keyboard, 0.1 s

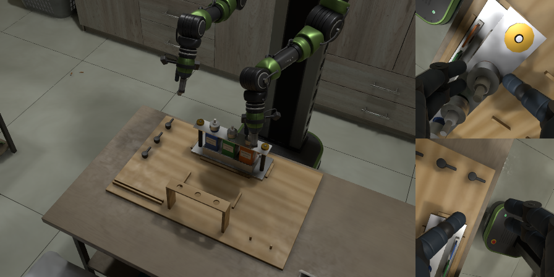R -86 1057 1246, -20 96 20, -1 -20 98, 42, tips 0 -30 146, 12 30 146, -12 29 147. L 161 1132 1061, 0 99 17, 7 17 -98, 40, tips 0 29 145, 12 -28 147, -12 -28 147. Base. Camera 1298, 1 73 68, 100 -1 0

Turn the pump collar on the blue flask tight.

R> d3 f1 s3 i1 q8 j4 L> r13 z3
